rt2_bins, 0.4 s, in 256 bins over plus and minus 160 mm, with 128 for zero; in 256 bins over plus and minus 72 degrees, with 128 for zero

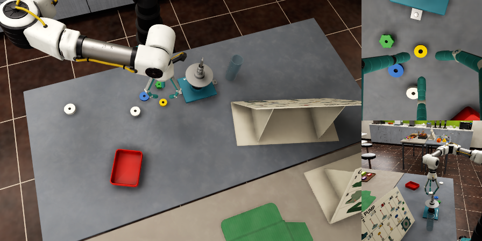R 500 -139 918, 0 0 -100, 92 -39 0, 47, tips 0 -29 200, 28 16 200, -25 14 200. Base. Camera 934 -310 1791, -32 19 -93, 43 90 4

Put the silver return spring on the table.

0 127 146 202 128 128 128 197 128 129 127 126 127 128 129 128 127 128 128 128
